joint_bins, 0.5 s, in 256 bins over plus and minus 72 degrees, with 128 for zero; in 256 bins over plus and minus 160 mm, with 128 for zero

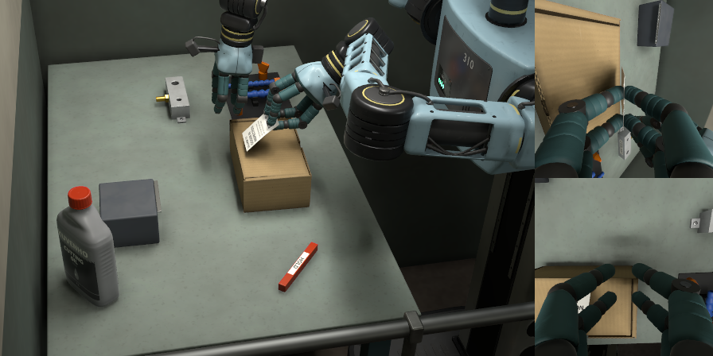R joints 110 49 -103 105 -84 84 -31, 495 -195 129, 14 -1 -99, -7 -100 0, 17, tips 19 -17 131, 19 17 131, -19 17 131, -19 -17 131. L joints 96 -3 -94 109 -134 100 107, 423 -111 141, 77 -5 -64, 64 -4 77, 0, tips 19 6 130, 19 -6 130, -19 -6 130, -19 5 130. Torso joints 621. Base. Camera 761 1170 1001, -20 -77 -60, -97 23 2

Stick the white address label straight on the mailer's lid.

125 114 129 122 133 129 136 39 128 128 128 128 128 128 128 128 128 128 128 128 129 125 118 132 127 125 140 0 128 128 128 128 128 128 128 128 128 128 128 128 128 128 128 128
